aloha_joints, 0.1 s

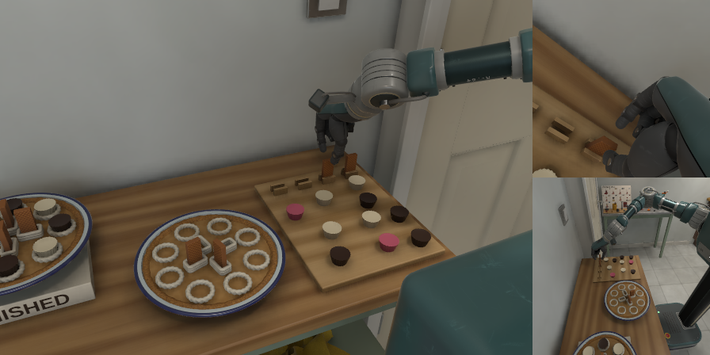R joints 106 46 -119 97 -121 49 -113, 645 -184 78, 6 -1 -100, 100 -1 6, 16, tips 15 25 124, 15 68 126, 6 43 74, -10 41 66, -22 39 60. Torso joints 667. Base. Camera 0 232 528, 76 -33 -56, -40 -92 0
[1.847, 0.810, -2.078, 1.691, -2.106, 0.857, -1.964, 0.16, 0.015, 0.025, 0.124, 0.015, 0.068, 0.126, 0.006, 0.043, 0.074, -0.010, 0.041, 0.066, -0.022, 0.039, 0.060, 0.667, 0.000, 0.000, 0.000]

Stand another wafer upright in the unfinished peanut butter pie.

[1.819, 0.806, -2.081, 1.692, -2.147, 0.851, -1.925, 0.10, 0.015, 0.030, 0.124, 0.015, 0.063, 0.126, 0.006, 0.043, 0.074, -0.010, 0.041, 0.066, -0.021, 0.039, 0.059, 0.667, 0.000, 0.000, 0.000]
